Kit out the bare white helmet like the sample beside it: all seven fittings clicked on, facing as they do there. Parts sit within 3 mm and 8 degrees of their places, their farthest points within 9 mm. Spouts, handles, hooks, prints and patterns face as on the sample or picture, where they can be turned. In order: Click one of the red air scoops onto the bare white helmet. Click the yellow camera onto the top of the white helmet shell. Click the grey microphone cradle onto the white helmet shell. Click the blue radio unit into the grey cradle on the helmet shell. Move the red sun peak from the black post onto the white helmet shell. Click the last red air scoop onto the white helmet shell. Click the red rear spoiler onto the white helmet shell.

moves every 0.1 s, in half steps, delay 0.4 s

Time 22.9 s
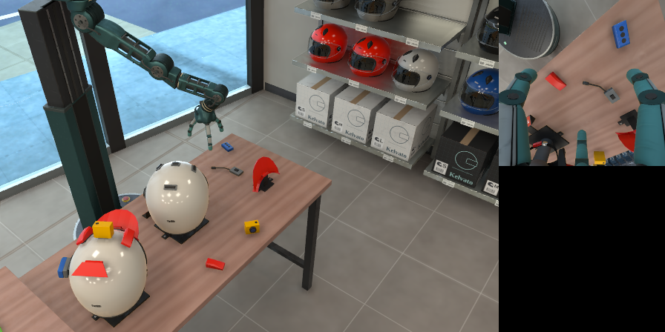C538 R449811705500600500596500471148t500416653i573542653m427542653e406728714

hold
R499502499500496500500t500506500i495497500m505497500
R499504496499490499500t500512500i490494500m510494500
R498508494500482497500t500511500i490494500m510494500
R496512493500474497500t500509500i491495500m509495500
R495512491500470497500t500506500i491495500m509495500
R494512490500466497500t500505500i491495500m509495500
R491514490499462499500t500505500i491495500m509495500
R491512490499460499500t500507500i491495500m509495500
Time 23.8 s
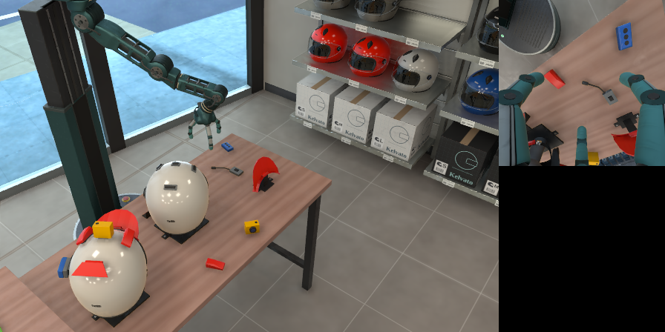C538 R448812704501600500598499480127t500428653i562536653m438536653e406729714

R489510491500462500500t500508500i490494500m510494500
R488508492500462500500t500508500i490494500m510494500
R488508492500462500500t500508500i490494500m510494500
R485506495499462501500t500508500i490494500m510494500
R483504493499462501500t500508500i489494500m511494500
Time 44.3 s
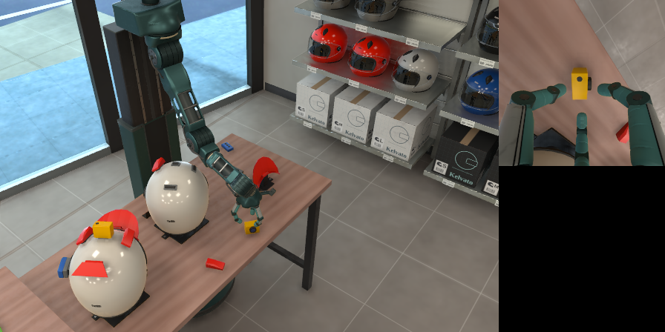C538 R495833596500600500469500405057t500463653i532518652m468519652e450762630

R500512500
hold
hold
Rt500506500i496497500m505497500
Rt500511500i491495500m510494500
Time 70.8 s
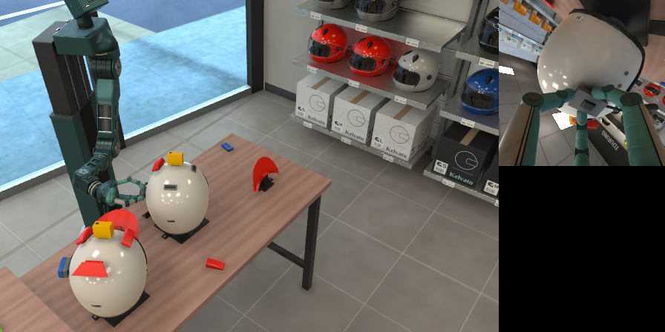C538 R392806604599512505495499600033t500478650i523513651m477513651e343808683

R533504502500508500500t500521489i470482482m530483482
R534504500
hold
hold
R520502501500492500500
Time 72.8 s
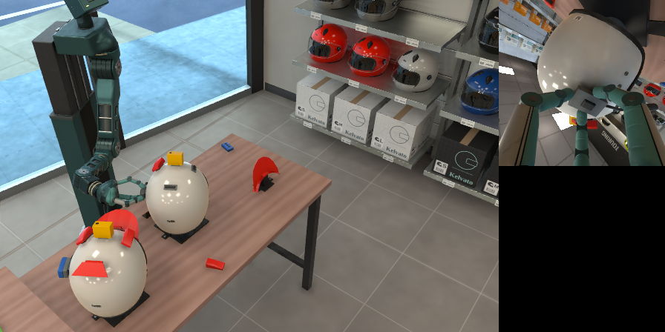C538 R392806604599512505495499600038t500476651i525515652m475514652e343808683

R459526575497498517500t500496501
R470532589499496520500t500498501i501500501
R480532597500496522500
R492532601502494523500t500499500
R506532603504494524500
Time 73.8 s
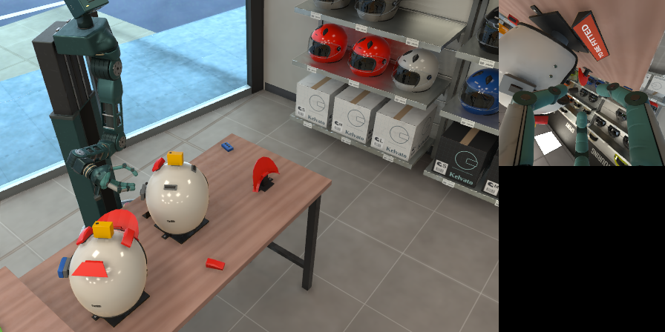C538 R377817636593537509492497600053t500465652i530518653m470517652e344815708

R578524570505484528500
R583520567501482526500
R586518564497482524500
R588510563496484522500
R589504565496484522500
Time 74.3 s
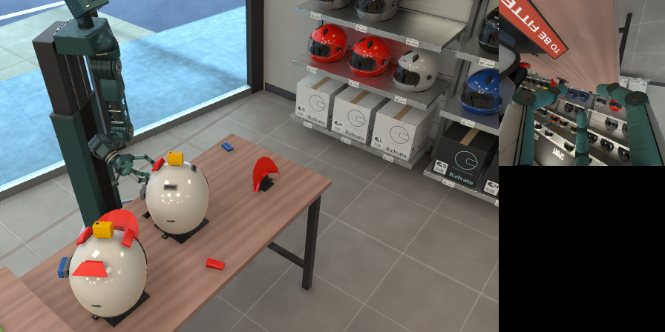C538 R391825660578559521485486598053t500465652i530518653m470517652e349816726

R589494565494484523500
R589488565493486525500
R590484567490488524500
R588486568490488524500
R590492569489486522500
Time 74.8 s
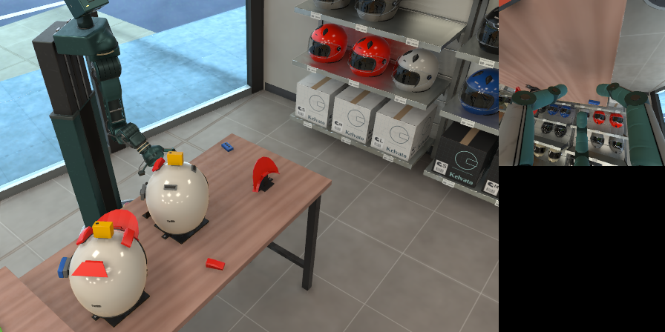C538 R414830678558575530474483595053t500465652i530518653m470517652e344816726

R588500568489486522500
R587506569488486521500
R585510570485486520500
R583512574482484520500
R579510579481482518500
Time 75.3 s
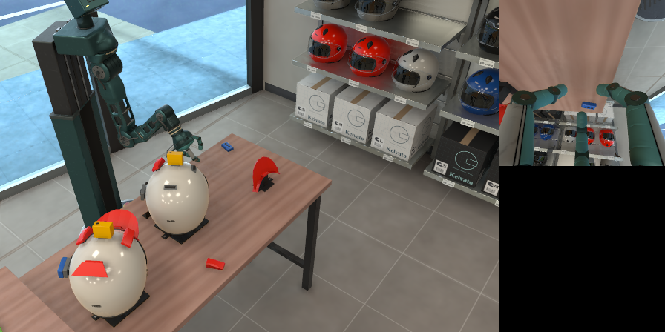C538 R437827696536589528466484593053t500465652i530518653m470517652e363815714

R571510582480482516500
R561512584480482516500
R548514576480482514500
R534518564482484510500
R521524544489490505500
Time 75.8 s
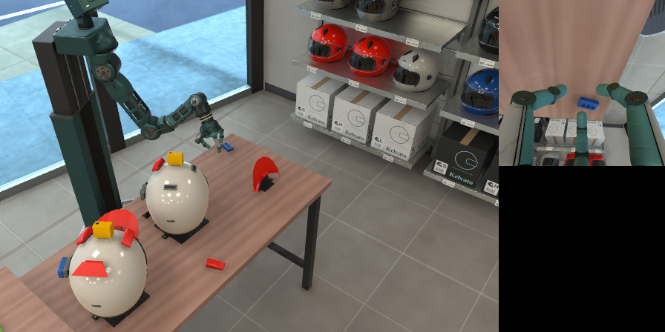C538 R459830715514598517455491589053t500465652i530518653m470517652e387806720

R511526526494494502500
R505518511498496501500
hold
R500500500500500500500
hold
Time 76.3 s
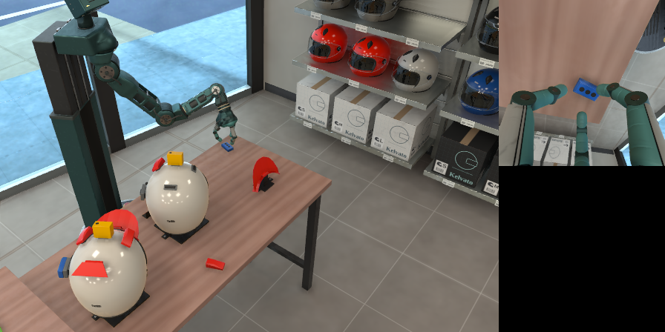C538 R471834733501600502444499583053t500465652i530518653m470517652e400798732

R500502500
R497516499
R497530499
R497540499
R497542499499500498500
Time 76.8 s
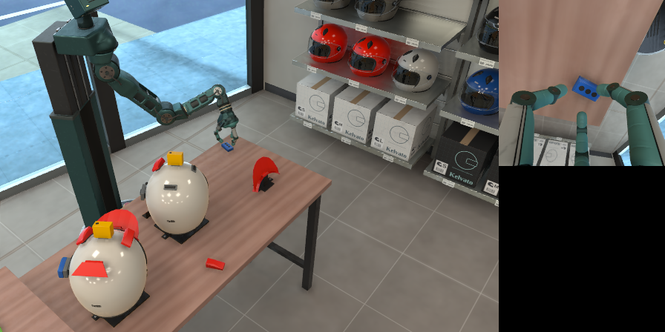C538 R471837735500600500442500582053t500465652i530518653m470517652e400797733

R497534499
R498524501
R500514500
hold
hold
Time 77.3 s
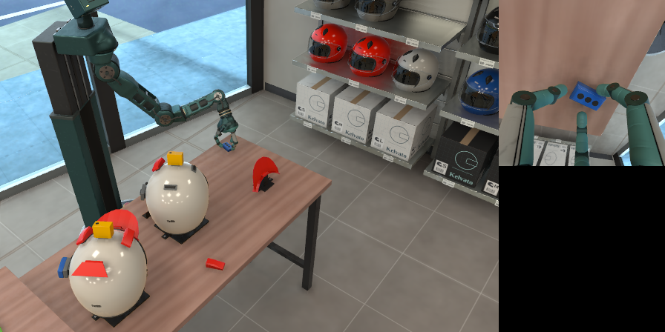C538 R471845735500600500442500582053t500465652i530518653m470517652e398799733

Rt500502501i497498500m501499501
Rt500508501i492496500m506496501
Rt500512500i489494500m510494500
Rt500504499i496497499m504497499
Rt500512495i485491493m516491493
Rt500520490i474485485m526485485
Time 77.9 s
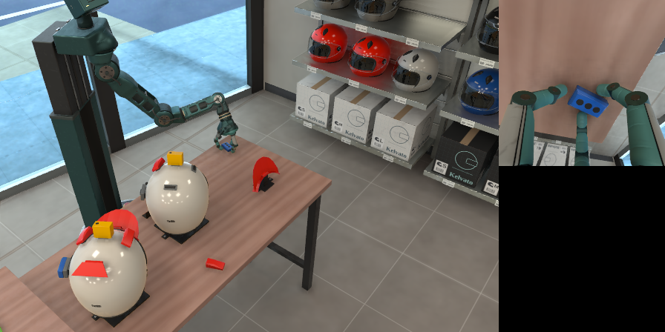C538 R471848735500600500442500582053t500465652i531518653m470517652e397799733

Rt500526486i467481478m533481478
Rt500524488i468481479
hold
hold
R500486500t500522489
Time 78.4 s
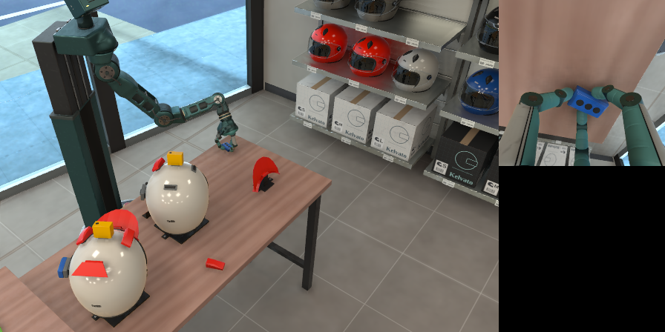C538 R471848735500600500442500582034t500476651i523513651m477513651e397799733

R499472498
R497456492502500499500
R489446481505500497500
R475438464509502492500
R462438446514502488500
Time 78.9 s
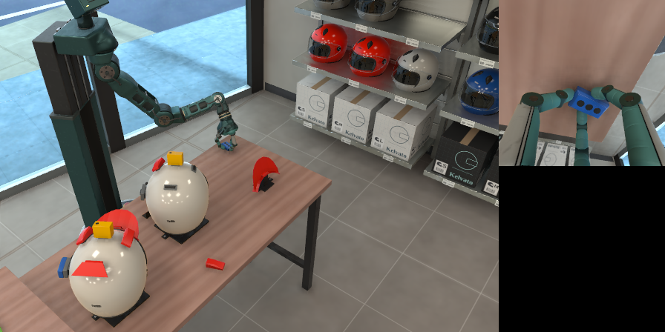C538 R471846735501600500442500582032t500478650i522513651m478513651e397799733

R450444432516502484500
R442452423517502483500
R437460420519502482500
R435468416518502480500
R435474414518502480500i468483479m533483479
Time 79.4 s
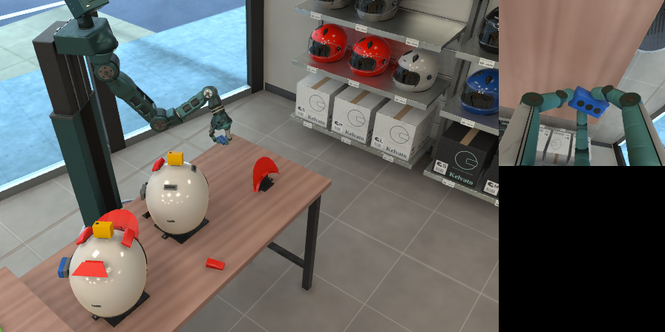C538 R465831726508599508443498582032t500478650i522513651m478513651e393803728

R433480415518502480500i467483479m533483479
R432482416517504479500i467483479m533483479
R429484418517504479500i467483479m533483479
R425486420514506478500i467483479m533483479
R424486422514506478500i467483479m533483479
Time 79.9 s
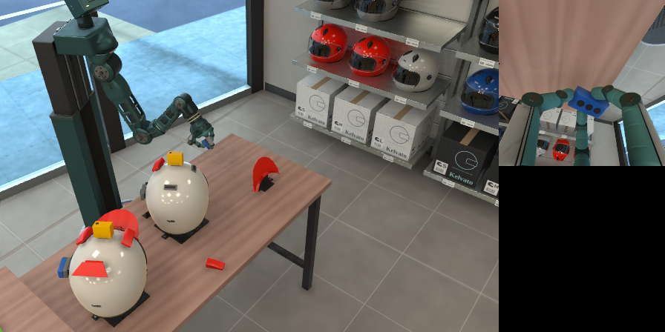C538 R448822704527593524444494583032t500478650i522513651m478513651e377811715

R423484424512508479500i467483479m533483479
R424480426511510478500i467483479m533483479
R420474431510510479500i467483479m533483479
R417468433509510482500i467483479m533483479
R416466439507512483500i467484479m533483479
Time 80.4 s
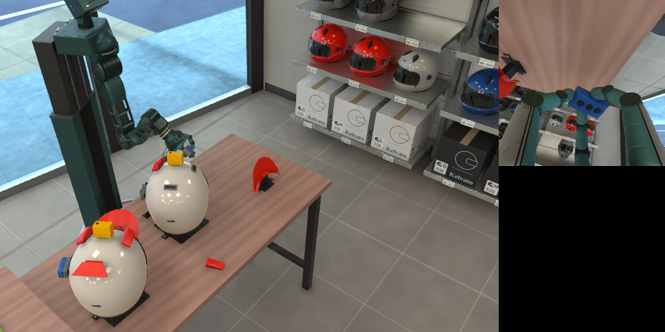C538 R429817682546581535447494584032t500478650i522513651m478513651e359815710

R416466442507512483500i467484479m533483479
R416468439506512484500i467484479m533483479
R420472434505510482500i467484479m533484479
R428476424505512479500i467484479m533484479
R436480415507514475500i467484479m533484479
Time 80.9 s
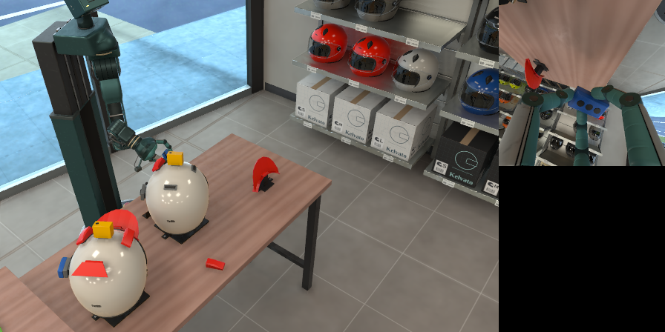C538 R407809665565567536455496589032t500478650i522513651m478513651e352815707

R445484409505514472500i467484479m534484479
R453488404504516471500i467484479m534484479
R459494402504520471500i467484479m534484479
R463500401505524472500i466484479m534484479
R468506405506524474500i466484479m534484479
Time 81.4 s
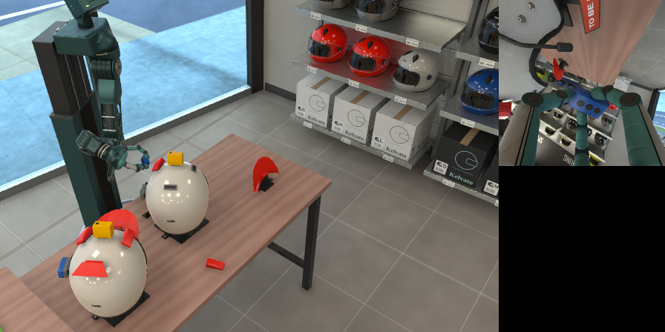C538 R388801644581550531465499594032t500478650i522513651m478513651e345813696

R475512408507524475500i466484479m534484479
R483516419508524480500i466484479m534484479
R493518434507522485500i466484479m534484479
R507518454505516489500i466485479m534484479
R519514472503510493500i466485479m534484479
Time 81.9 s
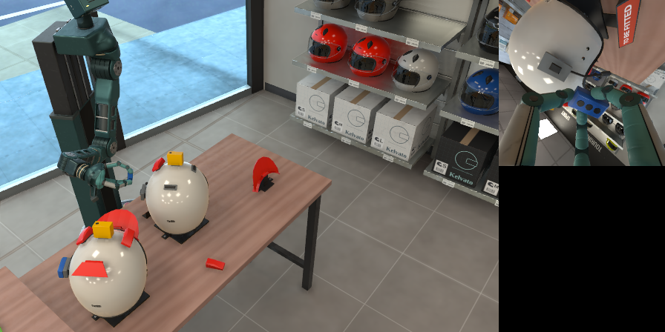C538 R378800618595525516483501599032t500478650i522513651m478513651e338808686

R515508487i466485479m534485479
Ri466485479m534485479
Rt500521490i466485479m534485479
Ri466485479m534485479
R503500501i466485479m534485479
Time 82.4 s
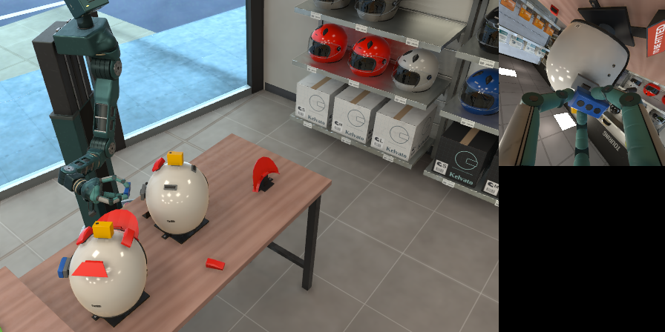C538 R378804604599513503497498600032t500478650i522513651m478513651e338807682

R513502501i466485479m534485479
R523502501501500502500i466485479m534485479
R530502501i466485478m534485478
R533502499501500502500i466485478m534485478
R526504499i466485478m534485478
R520504501i466485478m535485478
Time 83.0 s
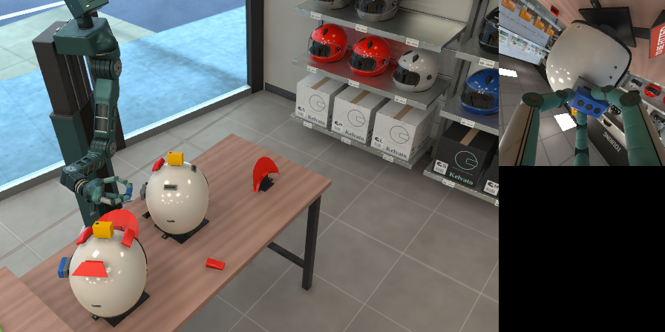C538 R380804603599514503498498600032t500478651i522513651m478513651e338807682

R514502500i466485478m535485478
R513500501i466485478m535485478
R511500502i465485478m535485478
R508502502i465485478m535485478
R506500501i465485478m535485478
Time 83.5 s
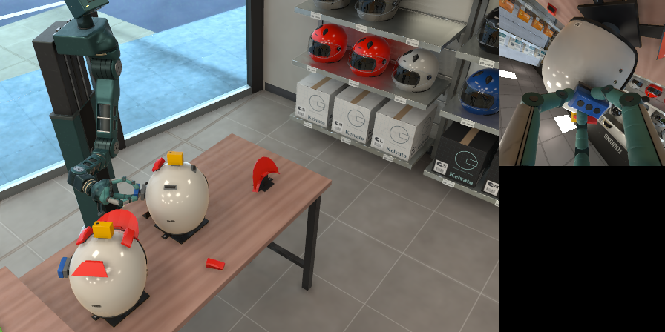C538 R387805603599515503498497600032t500478651i522513651m478513651e341807683

Ri465485478m535485478
Ri465485478m535485478
Ri465485478m535485478
Ri465485478m535485478
R503500501i465485478m535485478
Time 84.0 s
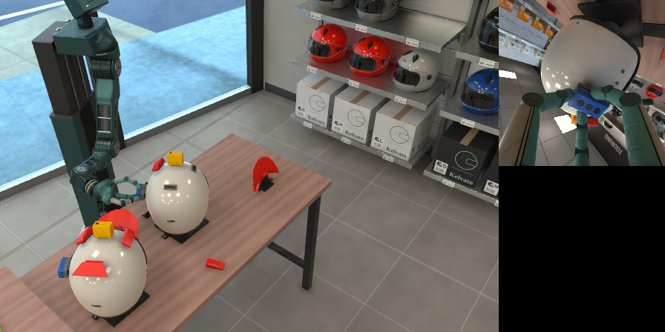C538 R389805603599515503498497600032t500478651i522513651m478513651e342808684

Rt500516493i473488485m527488485
Rt500505498i490496496m510496496
Rt500499500i500500501m500500501
R503500501t500499500i501500500m499500500
Rt500499500i501501500m499501500
R503500501t500498499i501501499m499501499
Rt500494500i504502500m496503500
Rt500492501i506503501m494503501
hold
Rt500496501i502501501m498501501
R497500499
R486498500
R476496500t500502500i497499500m502499500
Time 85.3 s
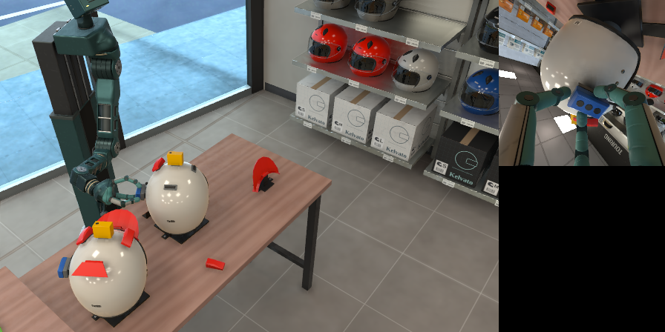C538 R389805603599515503498497600046t500470651i527516652m473516652e342808684

R471496501t500508500i493496500m507496500
R475496503t500511500i489494500m511494500
R486498505t500511500i489494500m511494500
R496500508499500498500t500511501i489494500m511494500
R500500510t500509500
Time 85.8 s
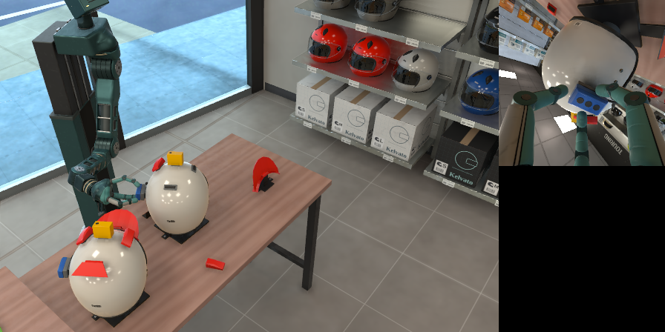C538 R386805603599515503498497600050t500467652i529517653m471517653e341807683

R501500509t500507497i490494495m510494495
R501500509497502499500t500502500i497499500m502499500
R503500508t500504499i495497498m505497498
R506500505t500513494i485491491m515491491
R511502502t500501501i500500501m500500501
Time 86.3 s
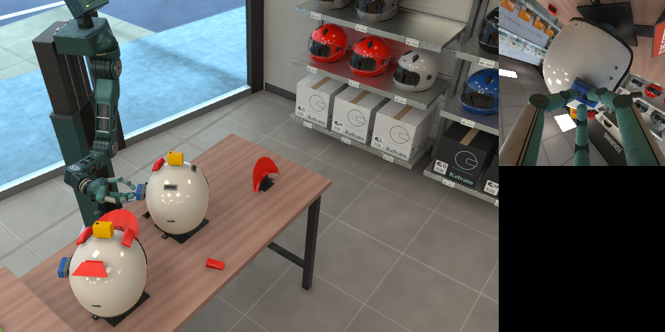C538 R383804605599514502498497600017t500483653i515509653m485509653e340808684

R516502501t500504498i493496497m506496497
R517502500t500497503i504502503m496502503
R526502502t500498501i500500501m500500501
R531504503t500502499i496498498m503498498
R536504502t500502499m504498498
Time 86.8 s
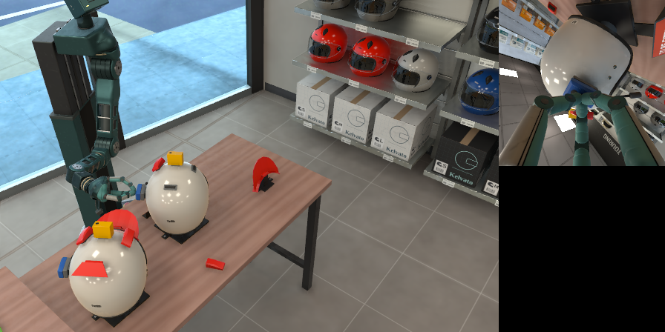C538 R384805606599514501499499600000t500491650i507504650m493504650e341809687

R540506501t500501500i497499499m503498499
R538506503t500503499i495497498m505497498
R538506503t500505498i492495496m508495496
Rt500506498i491495495m509495495
Rm510494495
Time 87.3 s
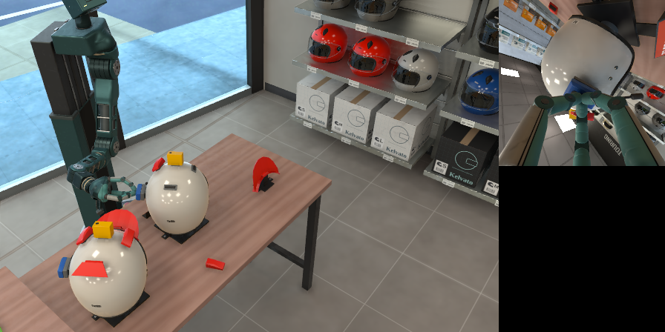C538 R385805606599514500500499600000t500492650i507504650m493504650e342809687

R535504505t500507497i490494494m510494494
R517502503
R497500502
R484498501
R473492499t500506498i490494495m510494495
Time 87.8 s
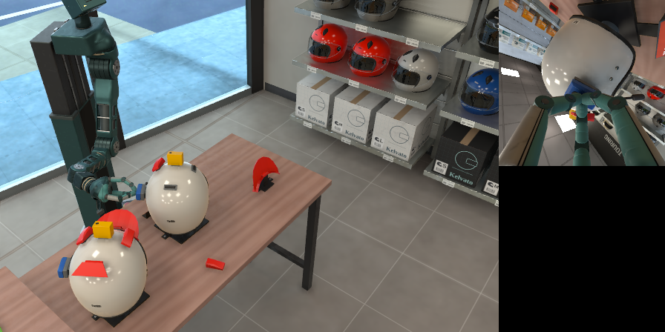C538 R385805606599514500500499600000t500493649i506504649m494504649e342809687

R459482490503502505500t500501499i496498497m504498497
R454472483506506513500t500490501i507504501m493504501
R467458474508508519500t500484502i515509502m485508502
R489450466510510525500t500485502m486508503
R518444459512510531500i510506502m490506502
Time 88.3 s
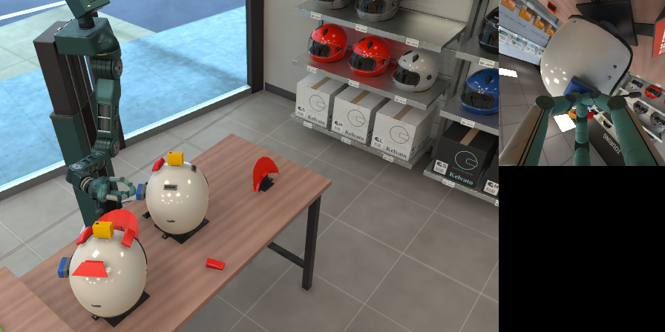C538 R383804606599514502499499600000t500492650i506504650m494504650e340808686

R543440453513508533500
R562438452512508531500
R573440451509510530500
R579442452508510529500
R581446456507512527500
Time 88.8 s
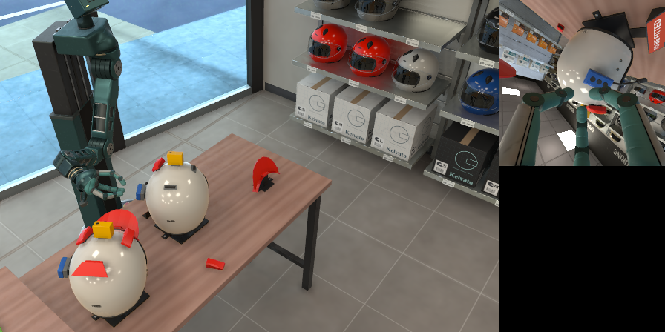C538 R377793598594533496507491599031t500476652i520512652m480512652e337803675

R585450461507512527500
R587454464508512529500
R584462471507514531500
R578470480506514533500
R562480491505512528500
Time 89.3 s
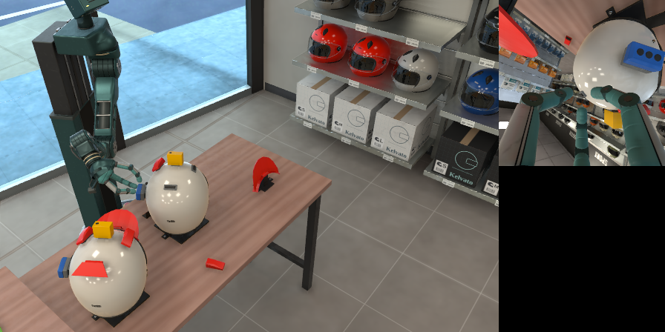C538 R395778585582557492519485597034t500475652i522513652m478513652e350787656

R546488500503510522500
R529494504503508518500
R518498505502506513500
R508500502500504507500
R503500501
